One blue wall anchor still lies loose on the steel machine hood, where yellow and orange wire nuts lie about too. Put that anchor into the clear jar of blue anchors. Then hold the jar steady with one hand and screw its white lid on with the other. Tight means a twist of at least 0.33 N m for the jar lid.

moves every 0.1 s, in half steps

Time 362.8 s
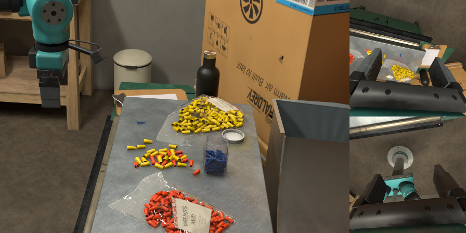C530 R441644524500600500501500400094 L428645630499600500499500600094

L500500500500500500460
L507504505504504498460
L520510512507512493460
L541522523515528488460
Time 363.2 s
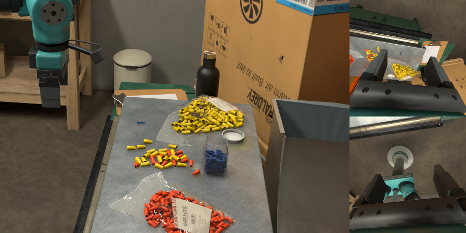C530 R441644524500600500501500400094 L431646632503600503505496600070

L563534539526546483460
L580542547538564479500
L590542548546578478500
L594544541550586484500
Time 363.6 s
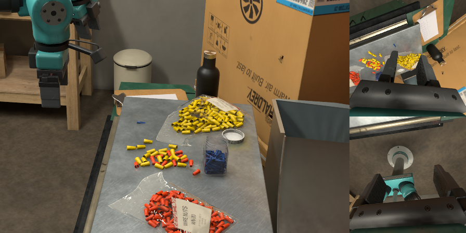C530 R441644524500600500501500400094 L448655642524594525549466580035

L588542530553588490500
L583540518556590493500
L575540507554590498500
L566544494555590501500
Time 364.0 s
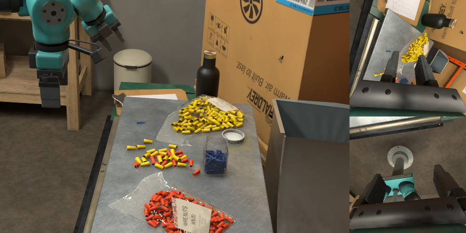C530 R441644524500600500501500400094 L466664645547581535582445516034

L558548483555590505500
L549550474555590507500
L540556467556590509500
L529562460556590511500
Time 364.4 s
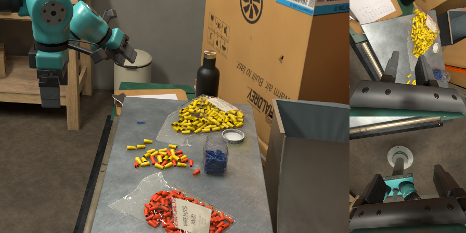C530 R441644524500600500501500400094 L475676639564571529570460442034

L522570451554590512500
L510570450550586512500
L500566454544578511500
L495554462533560510500
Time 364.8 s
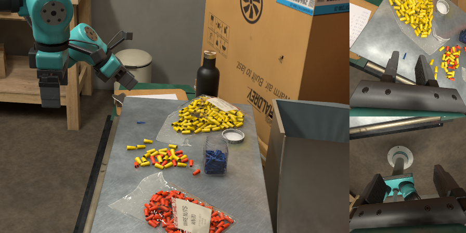C530 R441644524500600500501500400094 L477690630571570512524492403034

L493536475521540506500
L494522485510524503500
hold
hold
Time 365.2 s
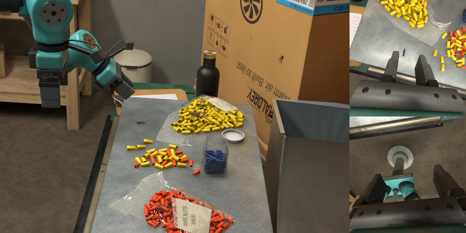C530 R441644524500600500501500400094 L476694627571571507510500400034

hold
L508508501
L516522502
L531542502
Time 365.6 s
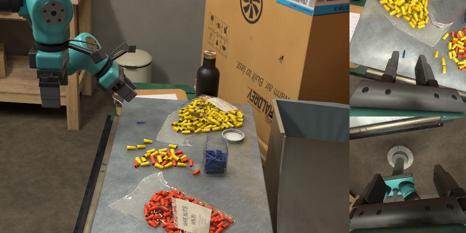C530 R441644524500600500501500400094 L479697627571571507510500400034

L541556503
L543570505
L537570506
L527562505
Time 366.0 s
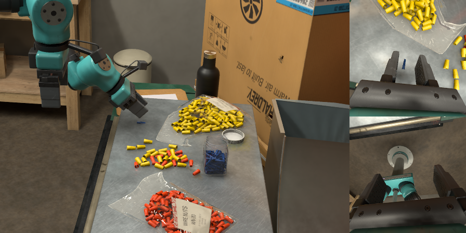C530 R441644524500600500501500400094 L487712628570571507510500401034

L516548502
L508530501
L504518500
hold
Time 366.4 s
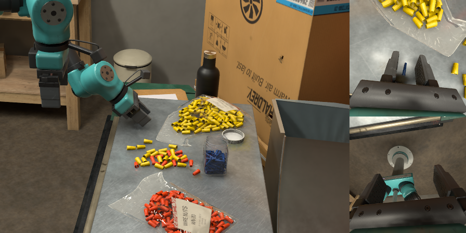C530 R441644524500600500501500400094 L489718628571571507510500401034

hold
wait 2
L500500500
L500502500
L500504500
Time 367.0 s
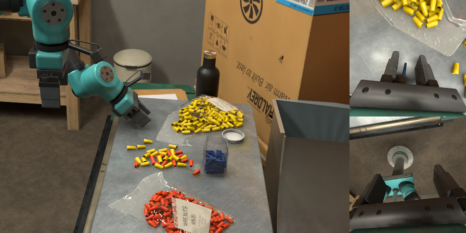C530 R441644524500600500501500400094 L489718628571570507510500401034

hold
hold
L500500500500500502492
hold
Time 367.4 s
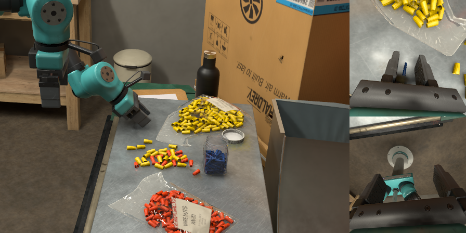C530 R441644524500600500501500400094 L489718628570571507510500401029

hold
L500500500500500500492
hold
L500500500500500500492
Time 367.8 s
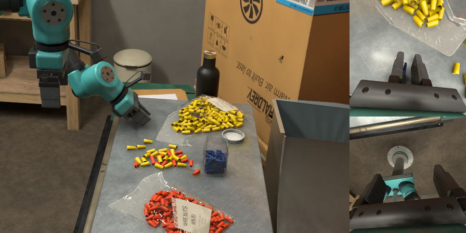C530 R441644524500600500501500400094 L489718628570571507510500401014

hold
L500500502500500500496
hold
L500500500500500500497
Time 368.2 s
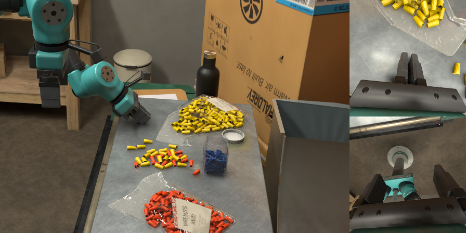C530 R441644524500600500501500400094 L489718628570571507510500401005

hold
hold
L500498500
L500488500
L502474498502500498500
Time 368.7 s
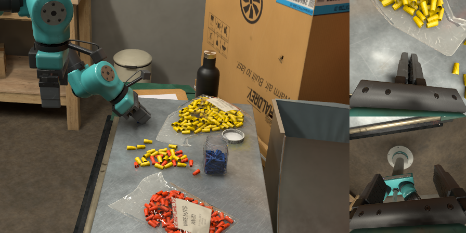C530 R441644524500600500501500400094 L489717628570571507510500400005

L511458489
L525446475502502496500
L545444458501506492500
L562450444501506490500
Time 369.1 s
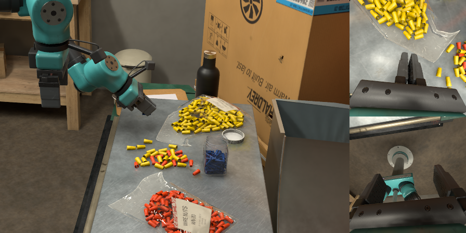C530 R441643524500600500501500400094 L495707623573568506508500400005

L570456431501508488500
L573456421500508486500
L573458417500508486500
L566458415500508486500
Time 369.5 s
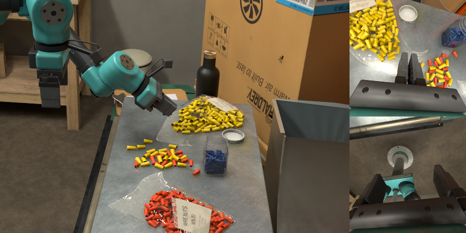C530 R441644523500600500501500400094 L510697607579562502502500400005

L562458412500508486500
L556456409500510486500
L546460414500508486500
L537464425499506488500
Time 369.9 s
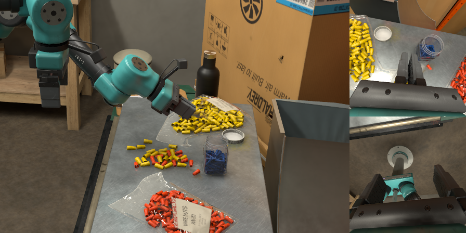C530 R441644524500600500501500400094 L522688588584554497496500400005

L525474443499506492500
L514484466499504494500
L506492483
hold
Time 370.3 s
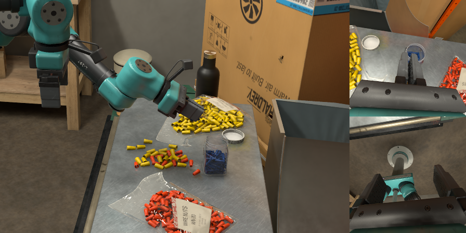C530 R441644524500600500501500400094 L526684579586550494493500400005

hold
hold
hold
L512498501
L526496501502498502500
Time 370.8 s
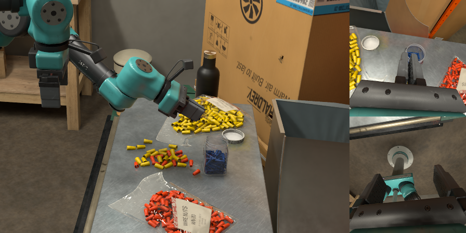C530 R441644524500600500501500400094 L527684579586550494493500400005

L542496497504498503500
L554496494505498505500
L552506482503502508500
L543514469501508508500
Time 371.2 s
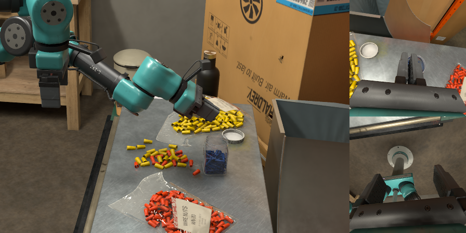C530 R441644524500600500501500400094 L537684577584554495493502400005

L530526464499512506500
L516534466497514504500
L507536477498510502500
L503536488
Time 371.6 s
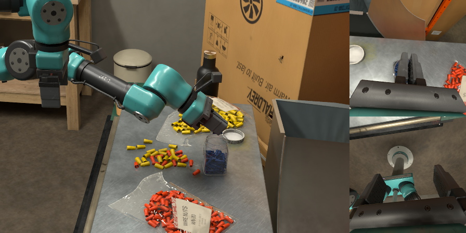C530 R441644524500600500501500400094 L541691570581557487484500401005

L502528496
L500516498500502500513
L500508500
hold
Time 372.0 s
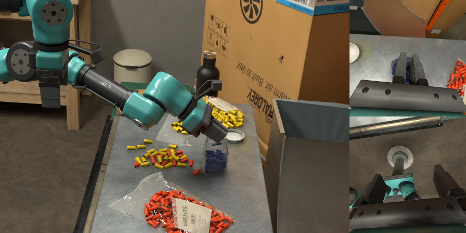C530 R441644524500600500501500400094 L541695570581557486483500401014

hold
L498498500
L498488500
L498474502500498500540
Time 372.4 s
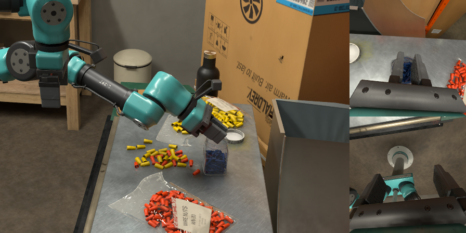C530 R441644524500600500501500400094 L541695570581557486483500401018

L499460512500496500540
L501454526500494500540
L508460549500488498540
L515478571500482496535
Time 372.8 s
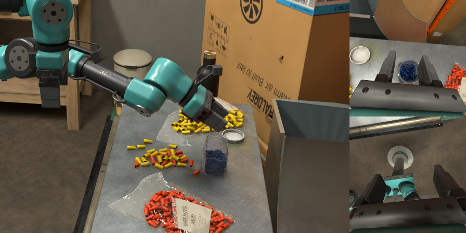C530 R441644523500600500501500400094 L542686576582557490488500401050

L520500586500482496500
L523518594500484496500
L523536594500488496500
L521546588500492498500
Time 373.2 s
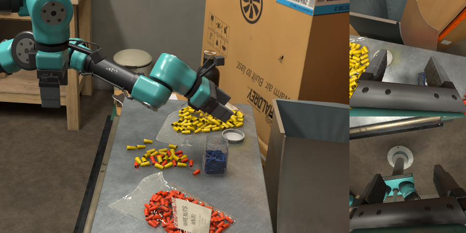C530 R441644524500600500501500400094 L546689595584554500500500400076

L515550577
L510546565
L505534546
L503522528
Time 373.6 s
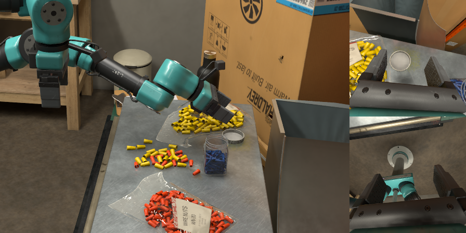C530 R441644524500600500501500400094 L549698609584554502502500400076

L501512512500502502500
hold
hold
hold
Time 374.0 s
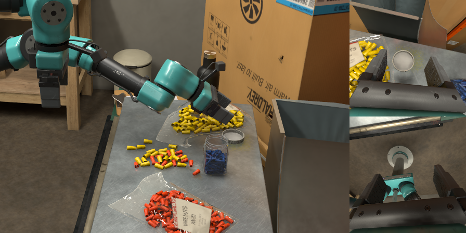C530 R441644524500600500501500400094 L549700611584555501501500400076

L508506501500498500500
L516516502
L527534503500498500500
L533544504500498498500
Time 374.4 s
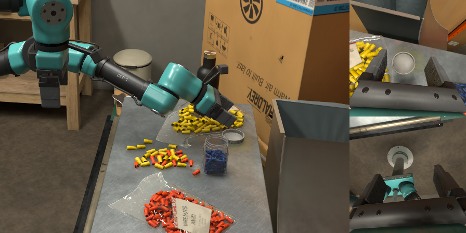C530 R441643524500600500501500400094 L552703611584555502502500400076

L531554502
L524550501500498500500
L516544500
L508534497
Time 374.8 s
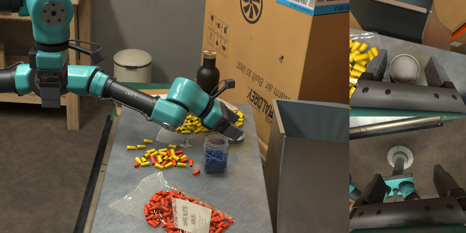C530 R441644523500600500501500400094 L557715611584555502503500400076

L504520502
L502512500
L500504500
hold
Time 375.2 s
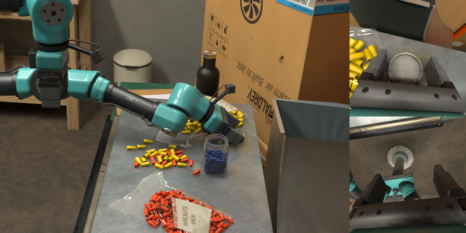C530 R441644524500600500501500400094 L558718612584555503503500400076

hold
hold
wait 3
L500502500
L500506500500500500492
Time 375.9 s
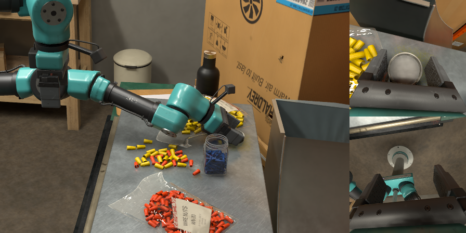C530 R441644524500600500501500400094 L558718612584555503503500400076

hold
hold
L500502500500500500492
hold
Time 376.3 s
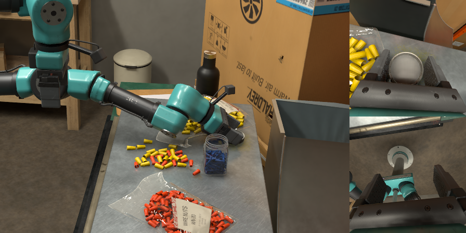C530 R441644524500600500501500400094 L558718612584555503503500400066

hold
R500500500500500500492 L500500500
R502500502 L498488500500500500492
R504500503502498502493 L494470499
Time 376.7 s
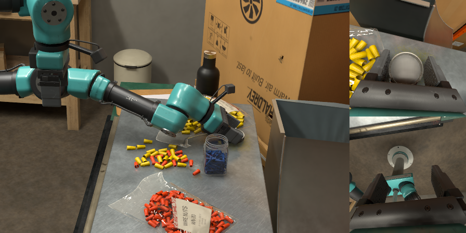C530 R442644524500600500501500400082 L557717612584554503503500400066

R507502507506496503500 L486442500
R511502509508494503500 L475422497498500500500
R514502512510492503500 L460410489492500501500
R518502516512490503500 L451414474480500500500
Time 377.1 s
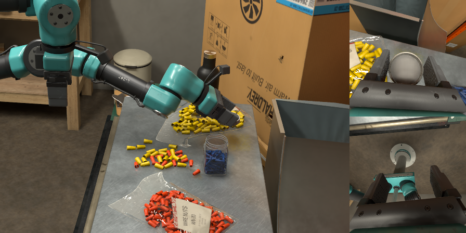C530 R444644526498600507506507400082 L551700610584554501504496400067

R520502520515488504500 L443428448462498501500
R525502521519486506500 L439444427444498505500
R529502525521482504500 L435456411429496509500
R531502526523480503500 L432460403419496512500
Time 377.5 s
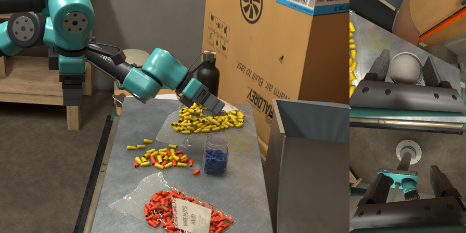C530 R450644531493598520518521404082 L538687593582553479508453412067

R529502527522482501500 L431468412423496515500
R527502523522484499500 L434472423432496518500
R527500523522484499500 L431470430434494520500
R529502523522482499500 L427470430432496524500
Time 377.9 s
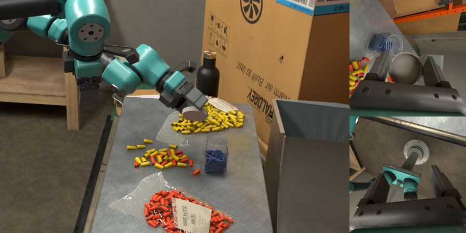C530 R456645536489593535530537412082 L524680577577546456520417448066

R529500525522480497500 L420464435431496526500
R529498525524480495500 L412464436427496533500
R529498525526480495500 L402458437424496537500
R527498521524482495500 L396456442422498542500
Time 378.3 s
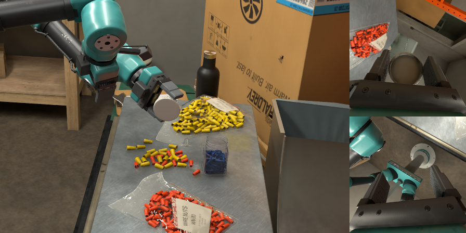C530 R462644541485586549544550425082 L504671563569534437543410499066

R526500519521484493500 L393456450423498546500
R522498515519486494500 L390456457423500550500
R518498512515488494500 L389456465426502551500
R513498510511490495500 L396460476431502549500
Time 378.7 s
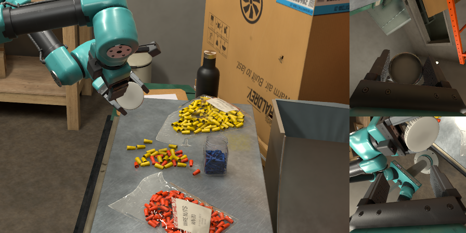C530 R467644545484580558553557437082 L480662555561517422571444543066

R511500507509492495500 L411466482443502543500
R509500505508494497500 L434476490457504531500
R504500503 L461486495474504519500
R502500502502500498500 L484494500487502510500
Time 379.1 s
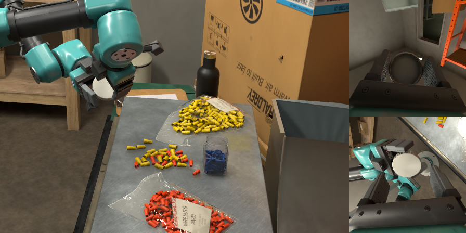C530 R468644546483577561557558442082 L468657553557507418580474554066

hold
R500500500
hold
hold
R497506504
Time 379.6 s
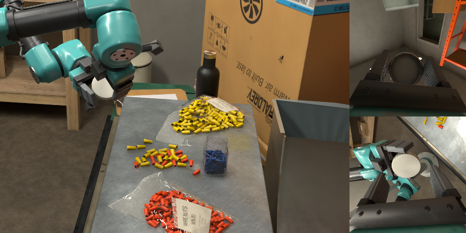C530 R468644546484577561557558442082 L468657553557507418581475554066

R495512511500500500493
R492520519
R489526524
R489528524
